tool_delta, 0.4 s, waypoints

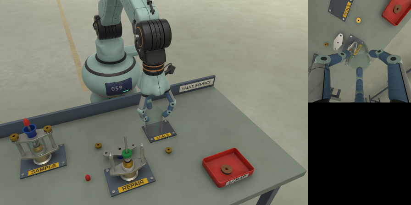R -2 474 564, 0 100 -2, 38 -2 -92, 53, tips 0 -35 146, 30 17 146, -30 17 146. Base. Camera 1566, 0 61 79, 100 0 0

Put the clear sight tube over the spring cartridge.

R416493480500501500485t500507498i490494497m509495497 B500500500
